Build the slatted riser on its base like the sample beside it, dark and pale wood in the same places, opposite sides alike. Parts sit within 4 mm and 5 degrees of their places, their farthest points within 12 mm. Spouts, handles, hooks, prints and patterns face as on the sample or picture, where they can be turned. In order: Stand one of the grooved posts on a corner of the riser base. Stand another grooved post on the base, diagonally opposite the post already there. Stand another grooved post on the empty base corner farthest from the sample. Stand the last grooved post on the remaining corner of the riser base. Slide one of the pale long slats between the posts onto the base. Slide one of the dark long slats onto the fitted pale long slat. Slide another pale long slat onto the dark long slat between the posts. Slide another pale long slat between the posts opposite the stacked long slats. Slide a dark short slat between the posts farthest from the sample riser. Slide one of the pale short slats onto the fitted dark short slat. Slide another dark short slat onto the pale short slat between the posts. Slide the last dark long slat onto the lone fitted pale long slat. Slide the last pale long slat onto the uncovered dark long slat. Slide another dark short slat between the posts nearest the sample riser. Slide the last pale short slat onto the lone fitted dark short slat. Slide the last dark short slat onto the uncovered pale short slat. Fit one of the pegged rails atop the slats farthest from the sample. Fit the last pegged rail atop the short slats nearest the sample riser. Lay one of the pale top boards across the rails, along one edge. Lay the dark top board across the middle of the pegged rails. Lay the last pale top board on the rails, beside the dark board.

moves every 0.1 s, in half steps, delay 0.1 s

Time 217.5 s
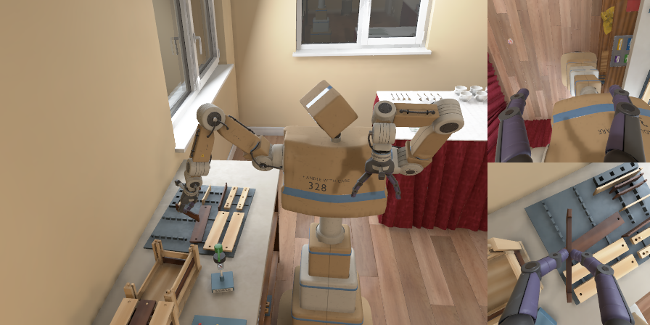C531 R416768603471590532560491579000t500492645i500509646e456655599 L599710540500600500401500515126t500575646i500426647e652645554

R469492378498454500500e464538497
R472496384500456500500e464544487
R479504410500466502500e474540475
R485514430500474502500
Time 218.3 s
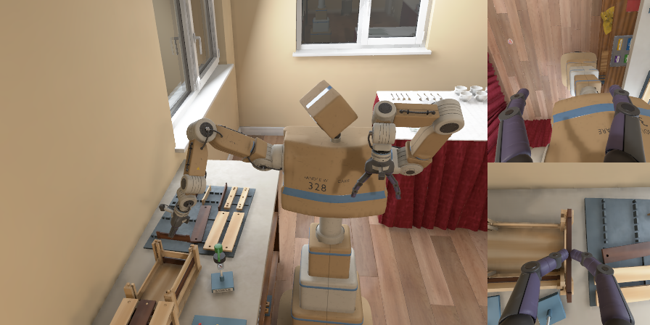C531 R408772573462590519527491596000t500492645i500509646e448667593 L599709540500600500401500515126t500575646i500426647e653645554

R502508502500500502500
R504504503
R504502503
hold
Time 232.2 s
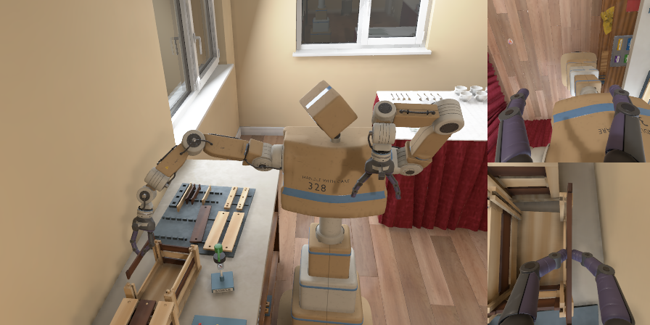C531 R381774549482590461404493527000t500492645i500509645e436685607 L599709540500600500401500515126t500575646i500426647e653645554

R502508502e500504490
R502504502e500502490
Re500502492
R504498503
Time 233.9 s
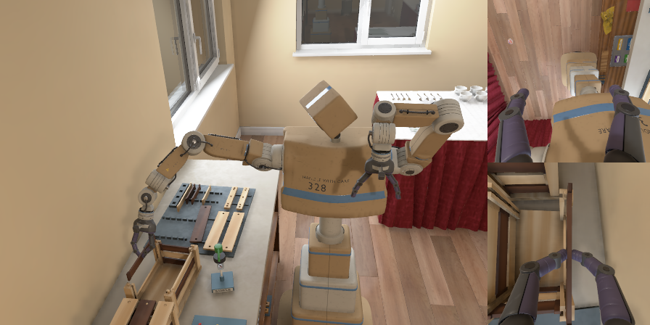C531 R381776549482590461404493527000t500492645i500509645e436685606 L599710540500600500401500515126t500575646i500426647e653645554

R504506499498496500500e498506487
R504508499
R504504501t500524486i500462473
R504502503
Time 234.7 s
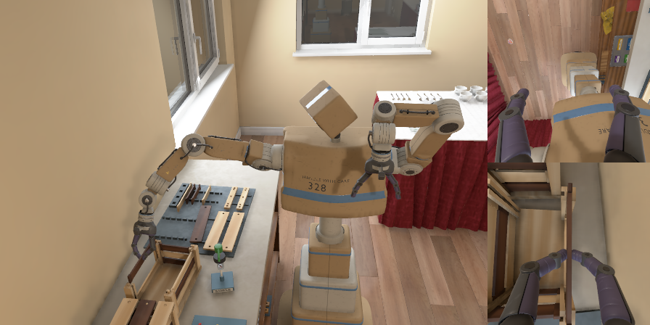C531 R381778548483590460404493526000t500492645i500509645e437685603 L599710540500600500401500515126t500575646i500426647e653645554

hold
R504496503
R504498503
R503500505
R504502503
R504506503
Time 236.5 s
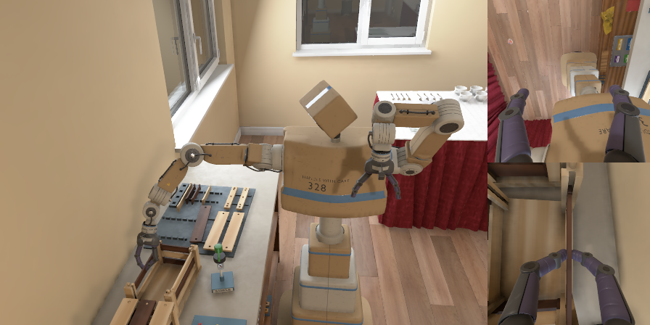C531 R381794549482590461404493527000t500492645i500509645e435695600 L599710540500600500401500515126t500575646i500426647e653645554

R505518503
R506512501
R506506501
R506500501
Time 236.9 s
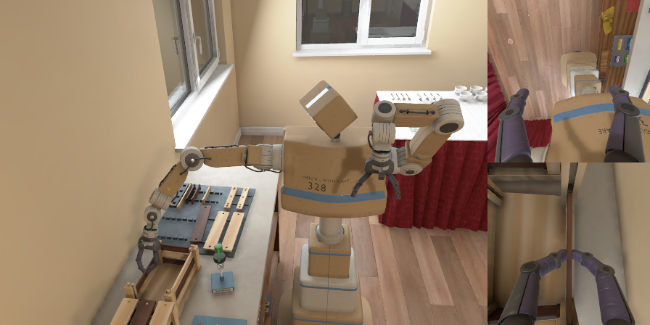C531 R381798549482590461404492527000t500492645i500509645e434698599 L599710540500600500401500515126t500575646i500426647e653645554

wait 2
R504496503t500513494i500478489
Rt500499500i500499500
R504496503t500498500i500502500
Rt500498500i500502500
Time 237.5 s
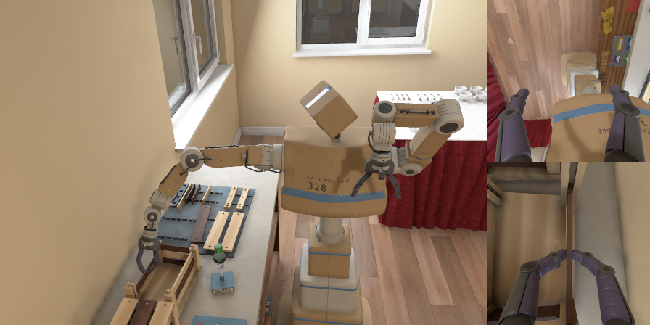C531 R381798549482590461404493527004t500490645i500511646e434698599 L599710540500600500401500515126t500575646i500426647e653645554

hold
hold
Rt500497500i500502500
hold
Rt500498500
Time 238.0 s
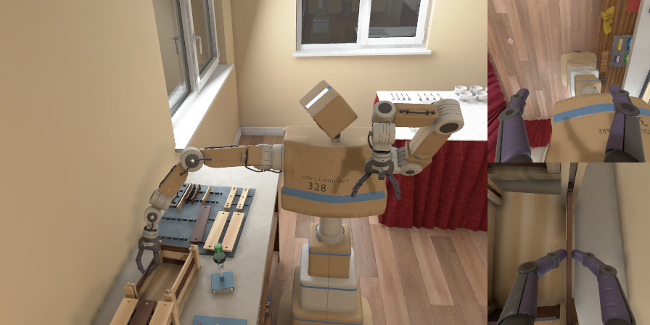C531 R381798549482590461404493527008t500488645i500513646e434699599 L599710540500600500401500515126t500575646i500426647e653645554

Rt500498500i500502500
Rt500498500i500502500
Rt500497501
Ri500502501
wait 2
R504472503t500501500i500499500
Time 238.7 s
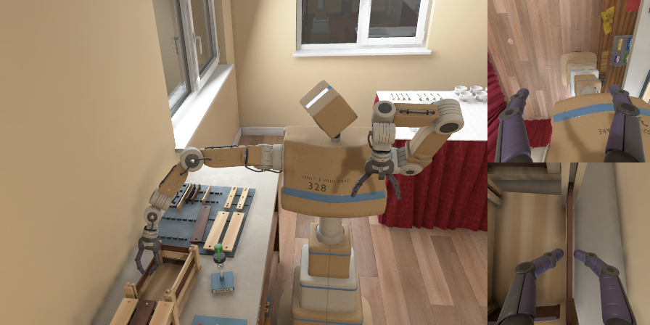C531 R381798549482590461404493527016t500484646i500516647e434698599 L599710540500600500401500515126t500575646i500426647e653645554

R503446507502500502500t500504499i500494498
R505420525504500503500t500501500i500499500
R510410551506500501500t500503499i500495498
R514412586510500500500t500499501i500501501
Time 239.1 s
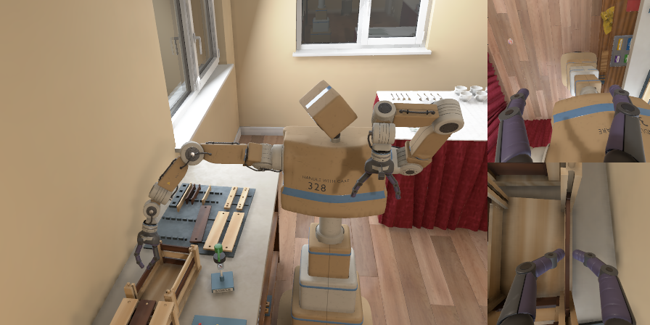C531 R382786552481591462404491527011t500486646i500513646e436685604 L599710540500600501401500515126t500575646i500426647e653645554

R514428617514502501500
R516446634516502501500i500502501
R518464636518500502500
R518476638518500502500
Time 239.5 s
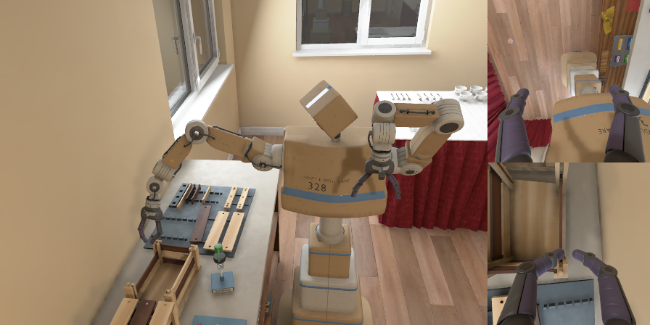C531 R384773576480593470404488526012t500485646i500514647e443670614 L599710540500600500401500515126t500575646i500426647e653645554

R517486642518500502500
R517494642518500502500
R517500640518500502500e507490505
R518506638518500502500e497502483
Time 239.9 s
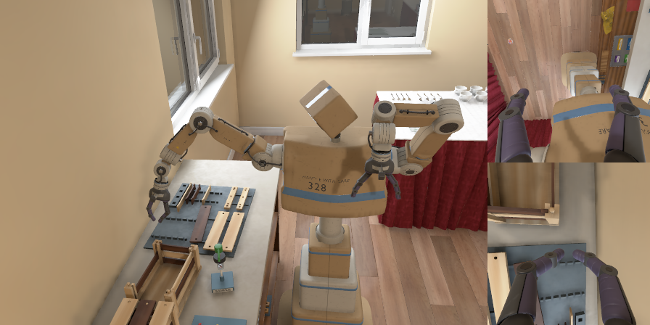C531 R387772603478596481405483525013t500485647i500514647e446665619 L599710540500600500401500515126t500575646i500426647e653645554

R518510636518502502500e485518475
R519516640518502502500e476534479
R517518640518500502500e469548494
R517524640518500502500e466562509
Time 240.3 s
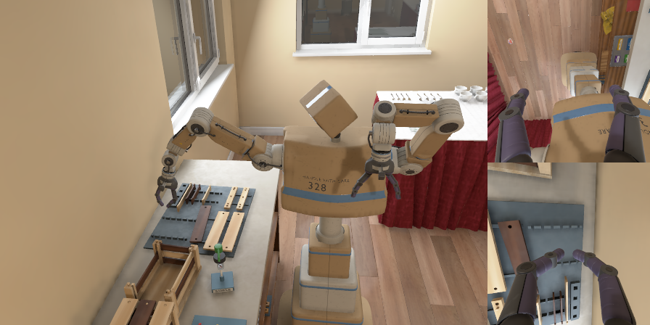C531 R391774632477597493405479523013t500485647i500514647e444668616 L599710540500600500401500515126t500575646i500426647e653645554

R516530634516500503500e464576517
R516540634516500503500e466590528
R516544627516502503500e470604537
R514554615514502503500e478616538
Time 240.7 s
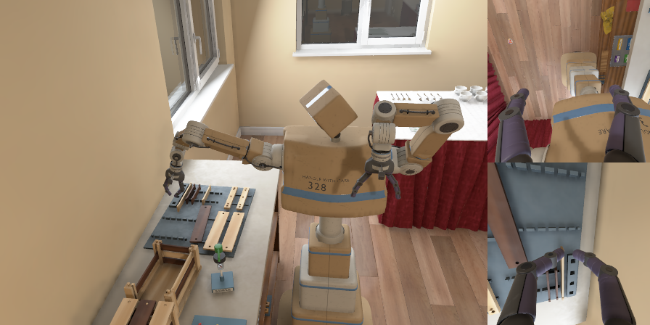C531 R394783665476597506405475520013t500485647i500514647e435689622 L599710540500600500401500515126t500575646i500426647e653645554

R512558594512500502500e488612538
R510558561508500502500
R508550534
R505536515
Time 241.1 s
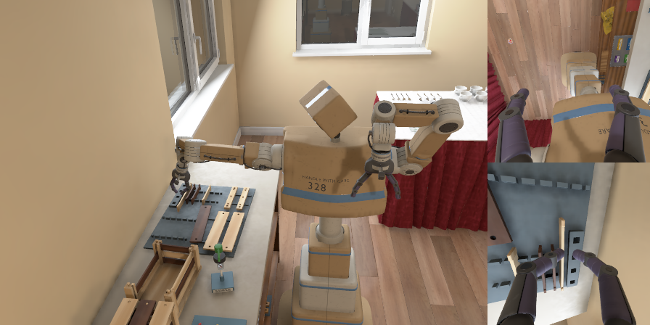C531 R396795682476596513405474519013t500485647i500514647e434708629 L599709541500600500401500515126t500575646i500426647e653645554

R501520504502500502500
R502510500
R502504500
hold
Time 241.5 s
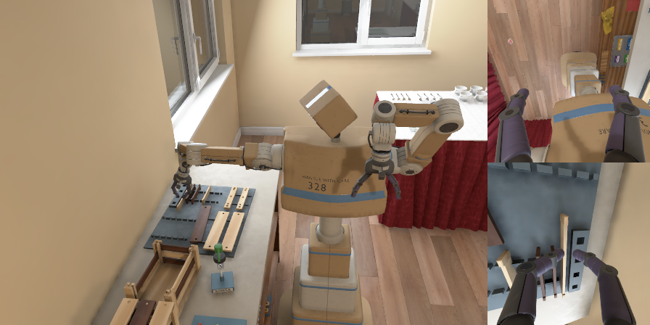C531 R396800683475596514406473519013t500485647i500514647e435710629 L599710540500600500401500515126t500575646i500426647e653645554

hold
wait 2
R502498498
hold
R502498498
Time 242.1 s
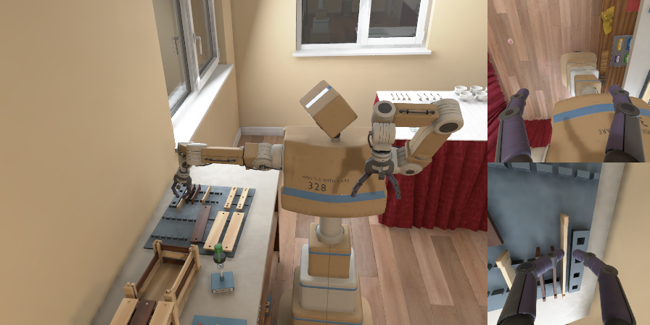C531 R396800683475596514406472519013t500485647i500514647e435710629 L599710540500600500401500515126t500575646i500426647e653645554

hold
hold
hold
R500514502
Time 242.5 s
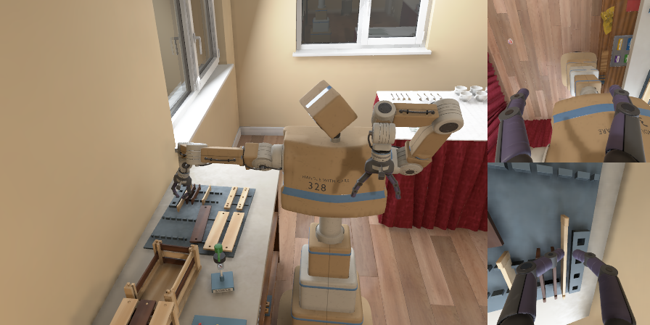C531 R396801683475596514406473519013t500485647i500514647e435709629 L599710540500600500401500515126t500575646i500426647e653645554

R500530502500500502500
R502536502
R502528502
R502520502
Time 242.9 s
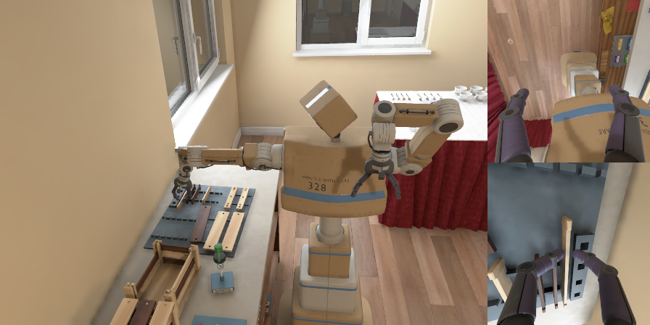C531 R396808683474596514406472519013t500485647i500514647e435714631 L599710540500600500401500515126t500575646i500426647e653645554

R502510500
R502504500
hold
hold
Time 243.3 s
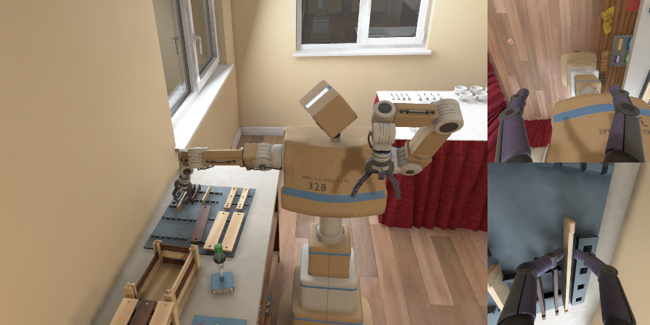C531 R396810683474596514406472519013t500485647i500514647e436716631 L599710540500600500401500515126t500575646i500426647e653645554

hold
Rt500506500i500495500
hold
R504496501t500506500i500495500
Rt500502499i500498499
Rt500512494i500483492
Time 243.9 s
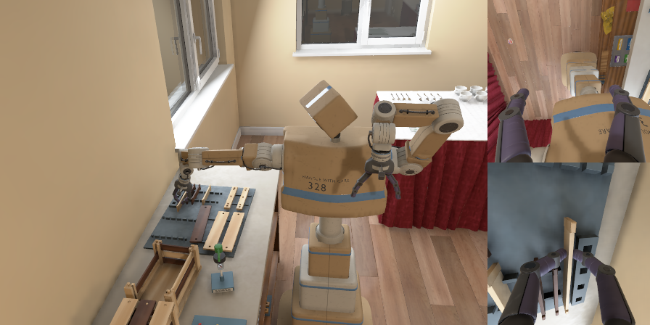C531 R396809683474596514406472519005t500490647i500511647e436715631 L599710540500600500401500515126t500575646i500426647e653645554

Rt500522487i500469481
Rt500528482i500461472
Ri500462473
R502492500
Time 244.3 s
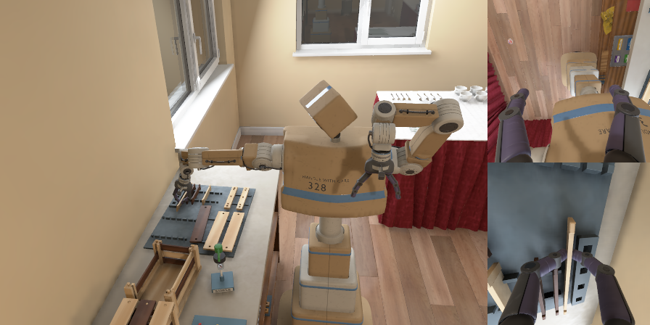C531 R396809683474596514406472519000t500492645i500509645e436715631 L599710540500600500401500515126t500575646i500426647e653645554

R502482500t500526484
R504472501
R504468501
R502466500
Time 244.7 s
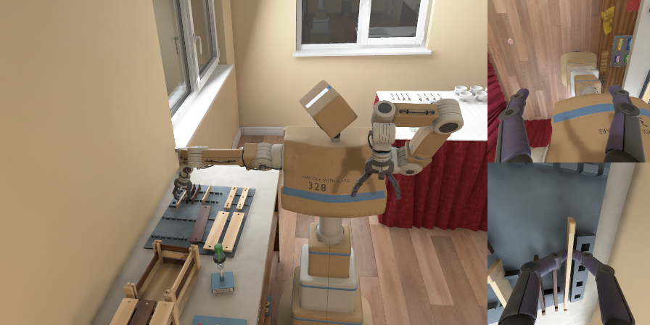C531 R396806683474596514406472519000t500492645i500509645e435712630 L599710540500600500401500515126t500575646i500426647e653645554

R504468501
R502478500
R502488500
hold
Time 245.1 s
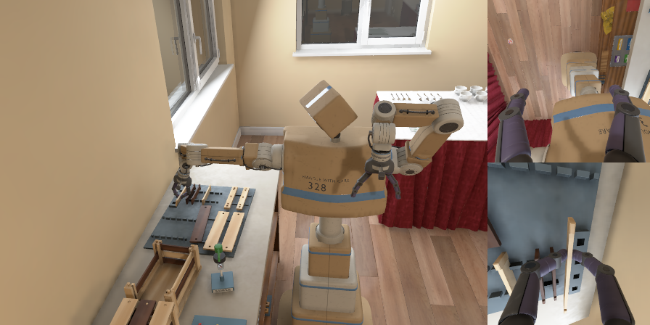C531 R396801683474596514406472519000t500492645i500509645e435710629 L599710540500600500401500515126t500575646i500426647e653645554

hold
R503476496502504500500
R502454488502510500500
R497438465500528500500e495430454
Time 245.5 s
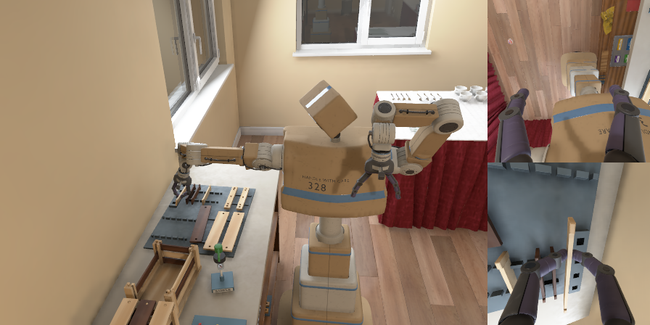C531 R396798683474595515406471520000t500492645i500509645e434705627 L599709541500600500401500515126t500575646i500426647e653645554

R494436438498548498500e500414439
R491440413497562495500e510404431
R491448400497572495500
R490454396497578495500
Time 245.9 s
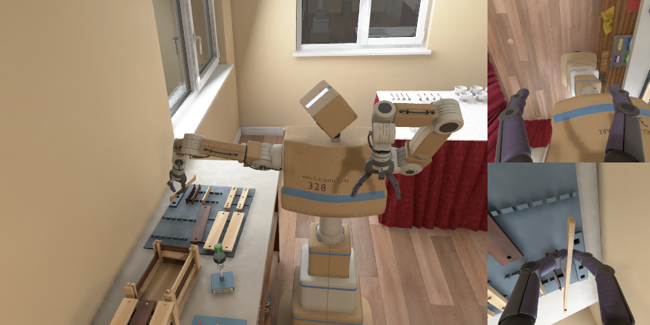C531 R394786668482596522419473553000t500492645i500509645e436686613 L599710540500600500401500515126t500575646i500426647e653645554

R490462398495578495500
R489468402495578497500
R489470402495578497500
R491472402494576499500
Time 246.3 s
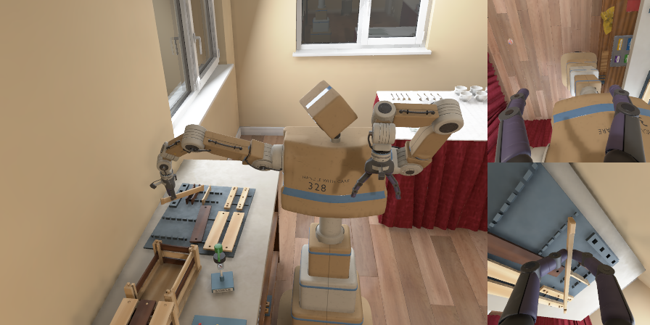C531 R392779646499597524461477589000t500492645i500509645e439679607 L599710540500600500401500515126t500575646i500426647e653645554

R491476402494576499500
R491476400494578499500
R491478402494578501500
R491482402495578503500
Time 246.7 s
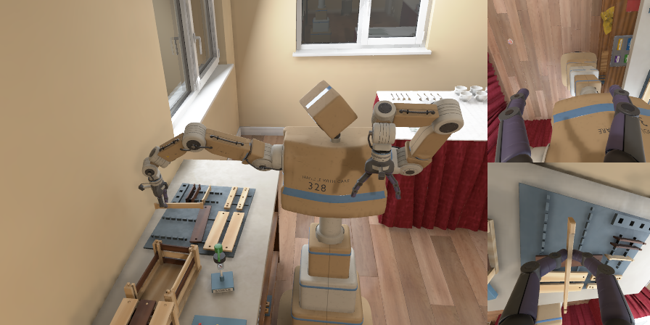C531 R390774628511598519508480598000t500492645i500509645e439678606 L599710540500600500401500515126t500575646i500426647e653645554

R493484403493578503500
R492484405493576503500
R492484405495576503500
R493488403495578503500
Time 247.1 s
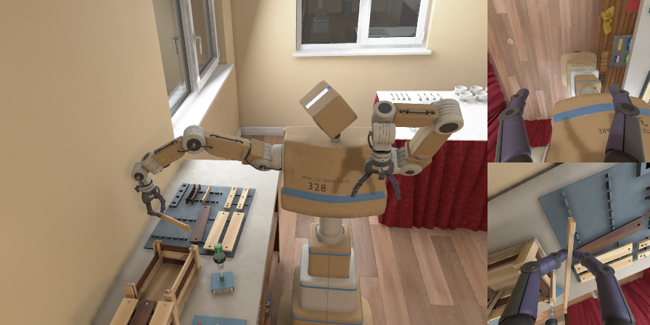C531 R387771603517598506566485574000t500492645i500509645e438681604 L599710540500600500401500515126t500575646i500426647e653645554

R495488403495576505500
R495490403495576505500
R494492405497576505500
R494498409497574505500
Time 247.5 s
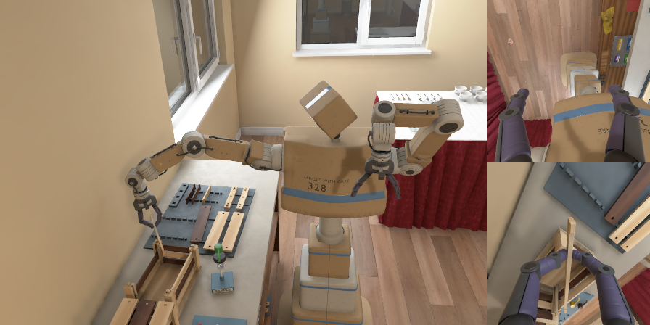C531 R385769582514599495596488527000t500492645i500509645e437684599 L599710540500600500401500515126t500575646i500426647e653645554

R496500416497566505500
R497506434497552504500
R499512455497538504500
R502518478500520502500
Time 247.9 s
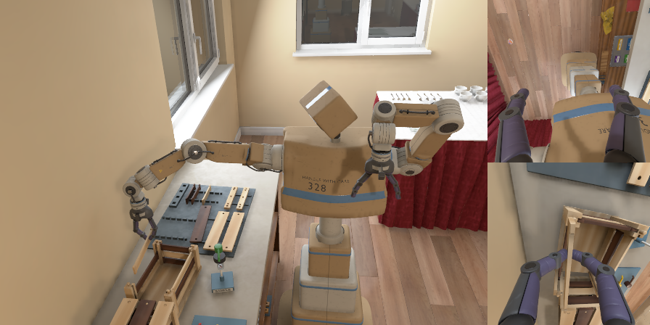C531 R383771565507599490598491484000t500492645i500509645e438688593 L599710540500600500401500515126t500575646i500426647e653645554

R503518495
R502514502
R504508503498500502500
R505506503
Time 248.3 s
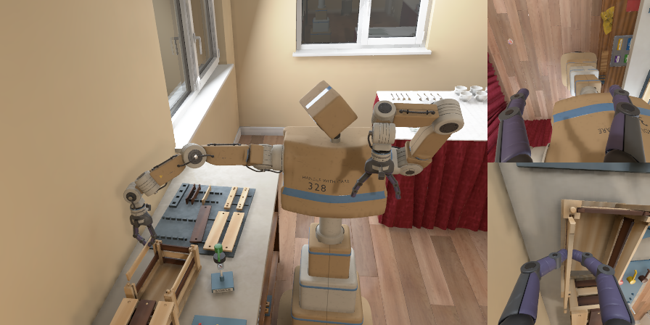C531 R383775563506599489597492478000t500492645i500509645e437691592 L599709540500600500401500515126t500575646i500426647e653645554

R504504503
hold
R504498501
hold
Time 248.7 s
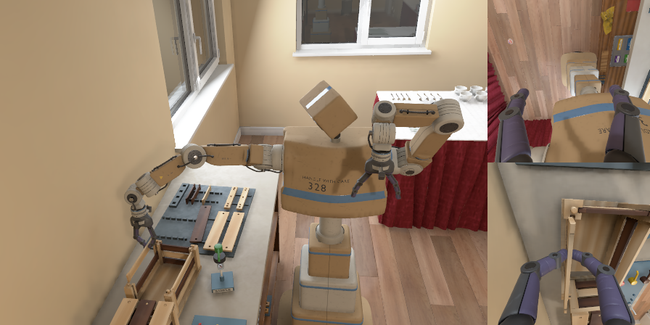C531 R383776563505599489597492478000t500492645i500509645e437691593 L599710540500600500401500515126t500575646i500426647e653645554

hold
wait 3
R505494505
hold
hold
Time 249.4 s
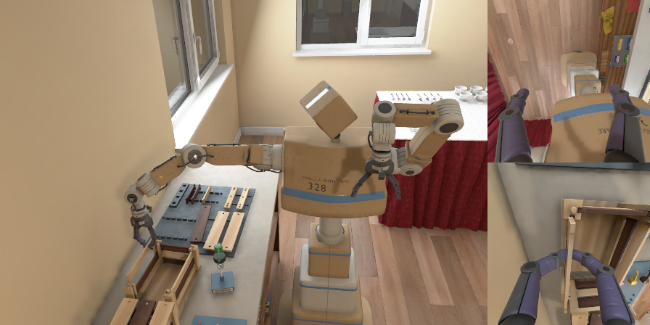C531 R383776563505599489597492478000t500492645i500509645e437691593 L599710540500600500401500515126t500575646i500426647e653645554

hold
R507500504498502500500
R511504504496502501500
R511506504
R507504504
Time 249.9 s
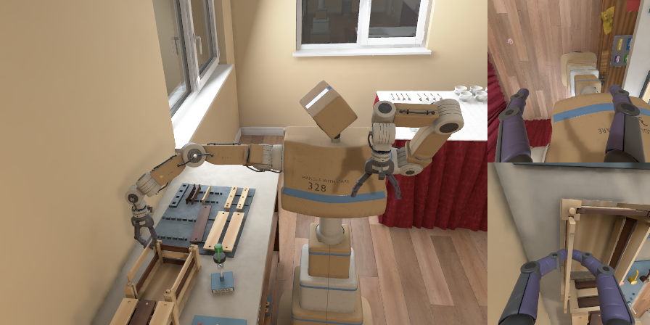C531 R384777563505599487597492477000t500492645i500509645e437690595 L599710540500600500401500515126t500575646i500426647e653645554

hold
R504498501
hold
R504496503
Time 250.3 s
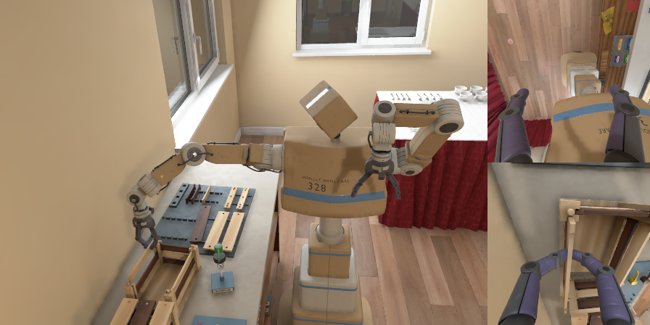C531 R384778563505599487597492477000t500492645i500509645e437690595 L599710540500600500401500515126t500575646i500426647e653645554

hold
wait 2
R502498500
R502500500500498502500
R504504501
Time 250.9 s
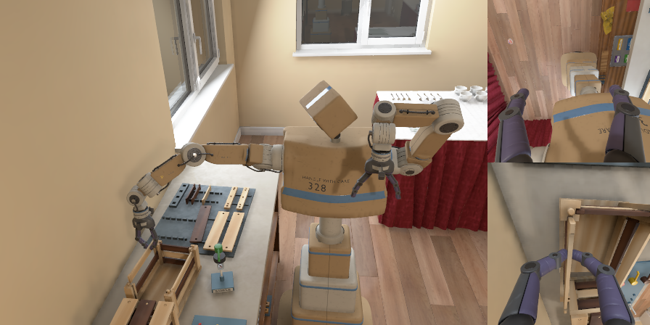C531 R384779563505599487597493478000t500492645i500509645e437691595 L599710540500600500401500515126t500575646i500426647e653645554

R504504503
R504506503
R504504503
hold
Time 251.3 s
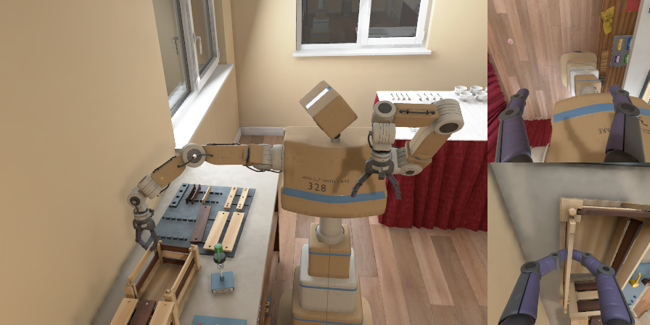C531 R384781563504599487597493478000t500492645i500509645e436692595 L599710540500600500401500515126t500575646i500426647e653645554

hold
hold
R504512503
R502530502
R502530502
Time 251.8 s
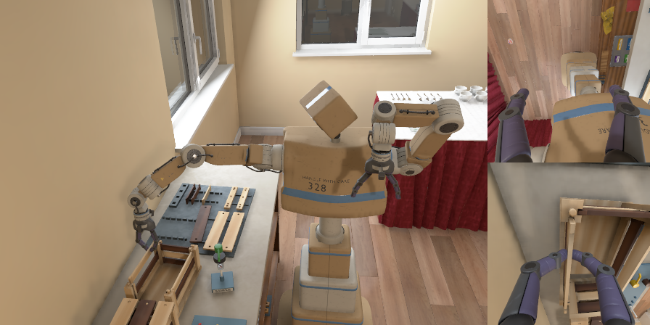C531 R384783563504599487597493478000t500492645i500509645e436694594 L599710540500600500401500515126t500575646i500426647e653645554

R502520502498500500500
R502512502
R504506503
hold
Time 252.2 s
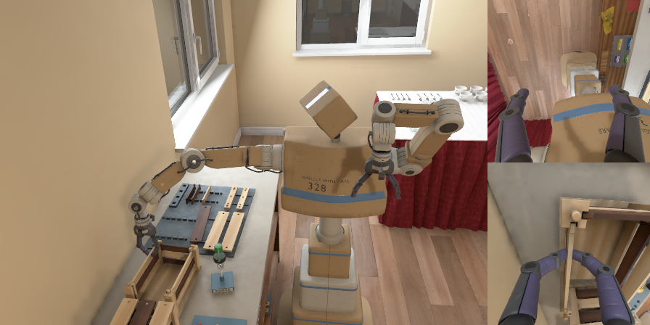C531 R384788563505599487597492478000t500492645i500509645e436697594 L599710540500600500401500515126t500575646i500426647e653645554

R504498501
hold
hold
R504498503500500500500t500520489i500469481
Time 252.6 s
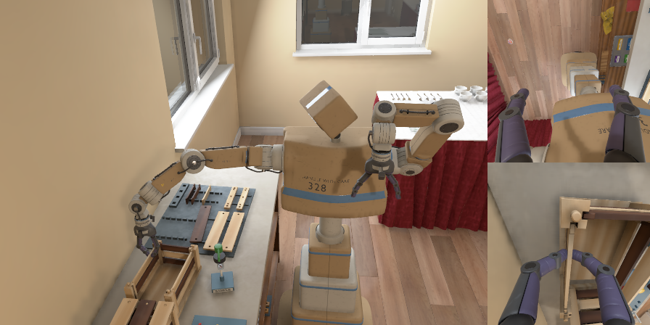C531 R384789563505599487597492478000t500492645i500509645e436698594 L599710540500600500401500515126t500575646i500426647e653645554

Rt500507497i500488495
Rt500499500i500501500
Rt500497500i500503500
Rt500497500
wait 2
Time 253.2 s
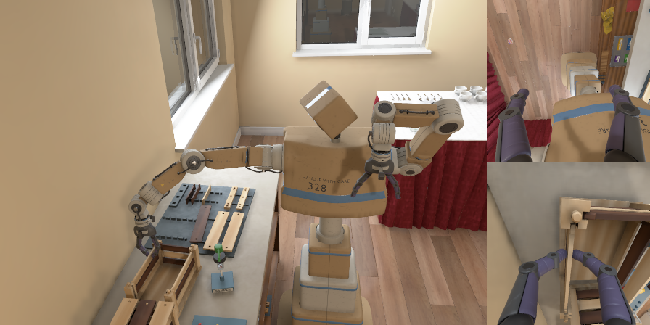C531 R384789563505599487597492478007t500489645i500512646e436698594 L599710540500600500401500515126t500575646i500426647e653645554

hold
Rt500497500i500503500
Rt500496500
Ri500503501
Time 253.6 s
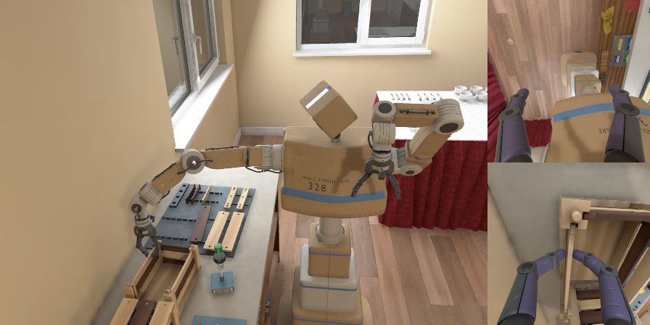C531 R384789563505599487597492478010t500487645i500513646e436698594 L599710540500600500401500515126t500575646i500426647e653645554

Rt500498501i500502501
hold
Rt500499500
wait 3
R504474503t500502500i500497499
R504452509t500506498i500490497
